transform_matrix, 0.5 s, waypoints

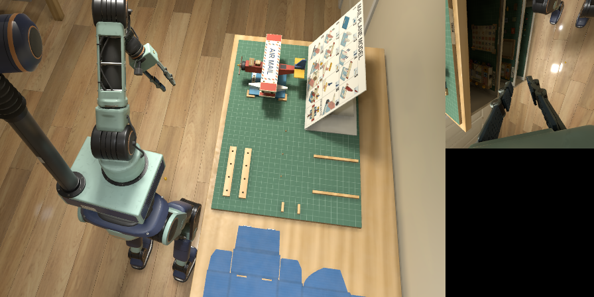R 477 36 870, 6 -46 -89, -49 76 -43, 36. Base. Camera -475 -480 2176, 48 14 -87, 27 -96 -1
matrix: -0.867 -0.495 0.058 0.477 -0.463 0.757 -0.462 0.036 0.185 -0.427 -0.885 0.870; gripper: 0.036
base: 0.000 0.000 0.000

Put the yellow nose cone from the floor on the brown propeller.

matrix: -0.766 -0.643 0.000 0.433 -0.643 0.766 0.006 0.148 -0.004 0.005 -1.000 0.817
